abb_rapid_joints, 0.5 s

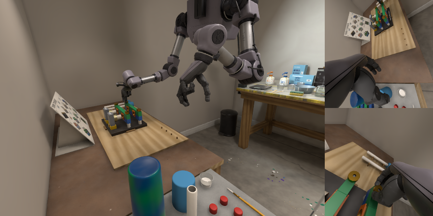R joints 16 2 68 -35 -86 97, 488 -396 141, 3 0 -100, -7 -100 0, 18, tips 18 31 124, 22 62 125, 5 67 125, -12 43 56, -28 40 51. L joints 9 20 119 31 -103 -49, 451 343 298, 4 38 -93, -52 80 30, 65, tips 15 -7 125, 24 -86 125, 5 -87 125, -11 -40 66, -27 -37 60. Torso joints 796. Base. Camera 845 755 466, -49 -81 -32, -85 53 -5
T_ROB_R: MoveAbsJ [16.4,2.1,68.2,-34.8,-86.4,96.9], vmax, fine, tool0;
T_ROB_R: g_MoveTo 18.2;
T_ROB_R: Set_thumb [18.0,31.3,123.6];
T_ROB_R: Set_index [21.8,62.4,125.2];
T_ROB_R: Set_middle [5.0,66.7,125.3];
T_ROB_R: Set_ring [-11.8,42.9,55.5];
T_ROB_R: Set_little [-27.7,40.0,51.0];
T_ROB_L: MoveAbsJ [8.6,20.2,118.7,31.0,-102.8,-49.2], vmax, fine, tool0;
T_ROB_L: g_MoveTo 64.7;
T_ROB_L: Set_thumb [15.2,-7.1,124.6];
T_ROB_L: Set_index [24.1,-86.5,125.3];
T_ROB_L: Set_middle [5.0,-87.3,125.1];
T_ROB_L: Set_ring [-11.3,-40.3,66.0];
T_ROB_L: Set_little [-27.0,-37.5,59.5];
Set_torso [796.0];
Set_base [0.0,0.0,0.0];

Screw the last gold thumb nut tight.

T_ROB_R: MoveAbsJ [17.1,2.1,67.1,-34.4,-88.4,99.1], vmax, fine, tool0;
T_ROB_R: g_MoveTo 0.0;
T_ROB_R: Set_thumb [20.2,57.3,112.9];
T_ROB_R: Set_index [20.8,46.7,119.1];
T_ROB_R: Set_middle [5.0,47.6,116.3];
T_ROB_R: Set_ring [-11.6,42.6,55.8];
T_ROB_R: Set_little [-27.5,40.1,50.9];
T_ROB_L: MoveAbsJ [8.3,20.3,118.8,31.1,-102.8,-49.1], vmax, fine, tool0;
T_ROB_L: g_MoveTo 64.8;
T_ROB_L: Set_thumb [15.3,-7.1,124.5];
T_ROB_L: Set_index [24.5,-86.3,125.6];
T_ROB_L: Set_middle [5.0,-87.8,125.2];
T_ROB_L: Set_ring [-11.3,-40.3,65.3];
T_ROB_L: Set_little [-27.1,-37.2,59.8];
Set_base [-0.1,0.1,0.0];
